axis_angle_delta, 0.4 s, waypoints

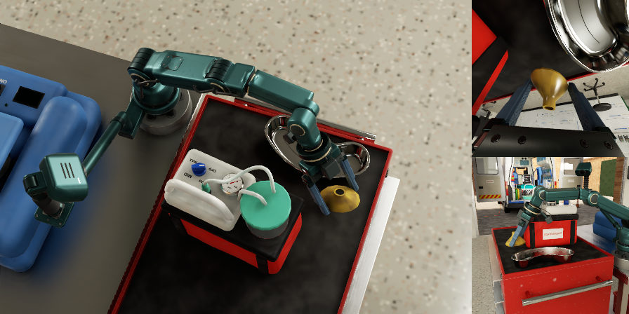R 492 -132 70, 43 -22 -87, 51 86 4, 71. Camera 595 -683 1589, -21 34 -92, 93 35 -8

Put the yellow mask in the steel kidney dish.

position: -6.6 6.1 1.6; rotation: 0.51 0.09 -0.85 33.9; gripper: 6.8
